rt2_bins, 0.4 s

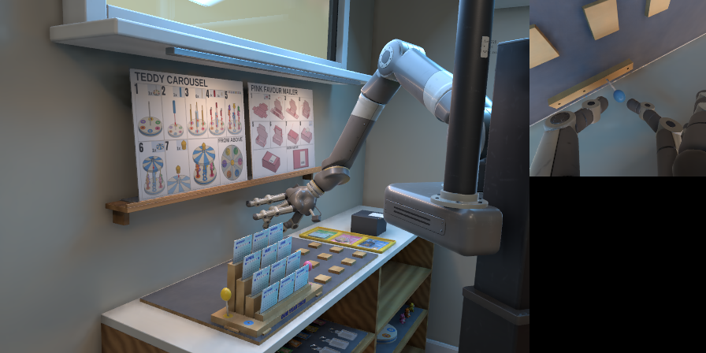R 701 227 99, 31 64 -70, -42 76 51, 32, tips 0 -29 176, 30 125 157, 0 26 178, -30 125 157. Base. Camera -671 697 478, 94 -30 -14, -30 -95 3

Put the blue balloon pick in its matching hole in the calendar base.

0 129 135 125 123 126 128 202 128 128 128 128 128 128 128 128 128 128 128 128 128 128 128
